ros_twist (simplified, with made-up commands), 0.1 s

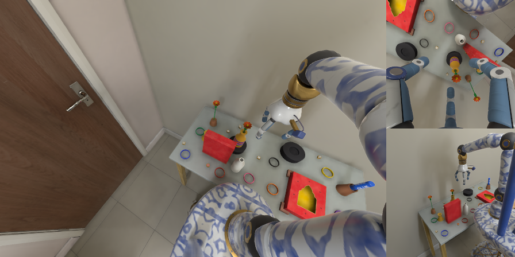R 389 76 326, 0 0 -100, 0 100 0, 86, tips 0 -55 147, 42 24 147, -42 24 147. Base. Camera 2 185 767, 49 27 -83, 48 -88 0

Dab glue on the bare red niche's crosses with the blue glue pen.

twist: {linear: {x: 0.078, y: -0.060, z: -0.010}, angular: {x: 0.00, y: 0.00, z: -0.26}}
gripper: {position: 0.067}
thumb: {thumb_x: 0.000, thumb_y: 0.023, thumb_z: 0.008}
index: {index_x: -0.029, index_y: -0.017, index_z: -0.042}
middle: {middle_x: 0.029, middle_y: -0.017, middle_z: -0.042}
cmd_vel: {linear: {x: 0.000, y: 0.000}, angular: {z: 0.00}}
